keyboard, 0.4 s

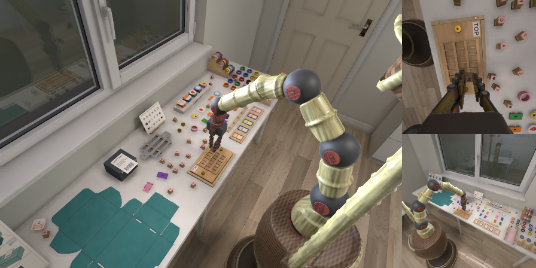R 139 982 862, 1 100 1, -82 0 58, 17. Base. Camera 1085, 5 72 69, 100 -7 0

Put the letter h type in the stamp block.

> a9 f10 s49 q3 x6
